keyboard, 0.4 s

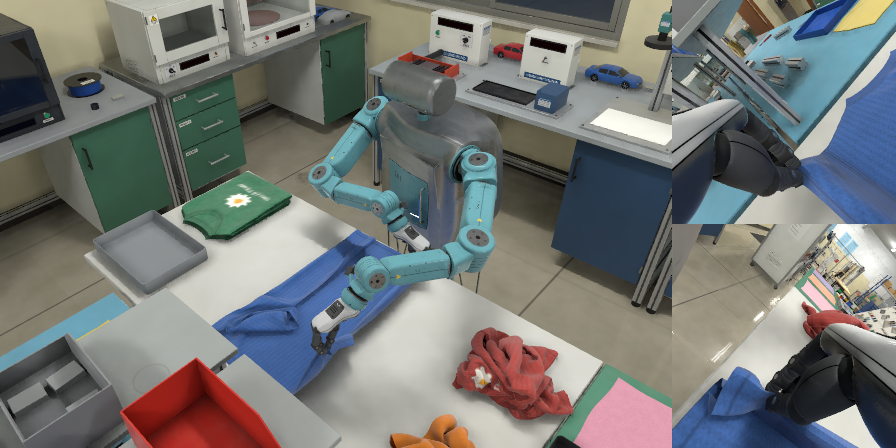R 211 1145 1297, 10 99 -10, 71 -14 -69, 0, tips 14 37 124, 22 50 126, 4 50 125. L -72 1050 903, -12 99 -7, 83 14 53, 0, tips 15 -38 125, 21 -52 126, 4 -53 126. Base. Camera 1204, -3 60 80, 100 4 0

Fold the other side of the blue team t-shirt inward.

R> a12 r7 w12 k2 l2 L> a42 r20 w40 k1 e2 j2
